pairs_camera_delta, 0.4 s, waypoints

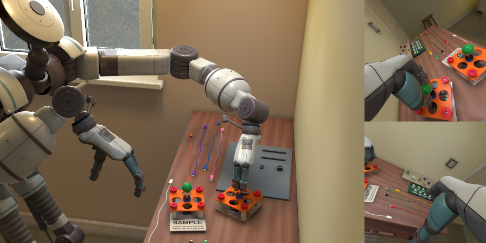R -177 161 1322, -1 89 45, 92 19 -35, 119, tips 21 -14 152, 30 130 154, 6 130 155. L 201 210 1692, -1 90 44, 18 -43 89, 26, tips 22 -36 152, 33 -82 154, 8 -81 154. Base. Camera 1059, 1 -89 -45

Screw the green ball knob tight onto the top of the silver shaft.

R: position x=+0 y=+0 z=+0 rotation rx=+0.1 ry=+0.0 rz=+0.0 | L: position x=-1 y=+0 z=-1 rotation rx=+0.1 ry=-13.8 rz=-7.0 grip=+2 thumb thumb_x=+0 thumb_y=+1 thumb_z=+0 index index_x=+1 index_y=-2 index_z=+0 middle middle_x=+0 middle_y=-1 middle_z=+0
